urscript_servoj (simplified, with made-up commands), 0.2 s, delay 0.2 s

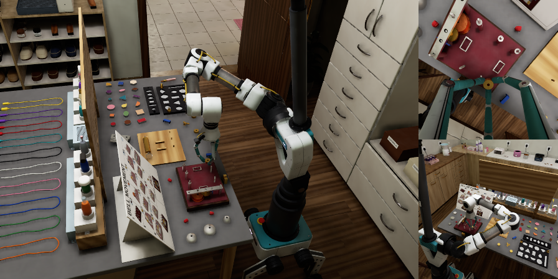R joints 127 44 -95 124 -71 90 -15, 405 -94 85, 0 0 -100, 8 -100 0, 18, tips 0 -15 199, 14 8 199, -13 8 199. Torso joints 171. Base. Camera 758 982 1228, -23 -71 -67, -96 26 6
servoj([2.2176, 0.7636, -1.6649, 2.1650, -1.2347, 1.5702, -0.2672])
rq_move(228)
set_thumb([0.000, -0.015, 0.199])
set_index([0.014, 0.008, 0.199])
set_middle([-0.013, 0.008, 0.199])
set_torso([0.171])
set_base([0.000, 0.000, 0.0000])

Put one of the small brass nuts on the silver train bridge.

servoj([2.1735, 0.5851, -1.5759, 2.0950, -1.2177, 1.5867, -0.7588])
rq_move(250)
set_thumb([0.000, -0.004, 0.195])
set_index([-0.002, -0.001, 0.194])
set_middle([0.002, -0.001, 0.193])
set_base([0.000, 0.000, 0.0001])
